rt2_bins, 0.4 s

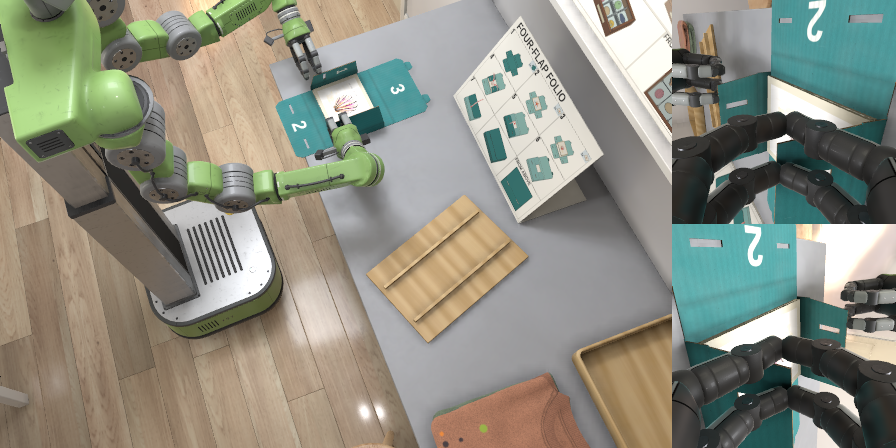R 518 -94 90, 3 86 -50, 2 50 86, 0, tips 18 -6 144, 18 5 143, -18 7 144, -18 -4 143. L 520 92 90, 3 -86 -51, -1 51 -86, 0, tips 18 6 144, 18 -5 143, -18 -7 144, -18 4 143. Base. Camera 263 -984 1538, 9 40 -91, 93 -37 -7

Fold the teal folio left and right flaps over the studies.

0 129 133 126 83 130 128 239 128 119 132 128 141 134 128 141 134 128 115 134 128 123 126 173 129 128 241 128 138 132 128 114 134 128 113 135 128 142 134 128 128 128
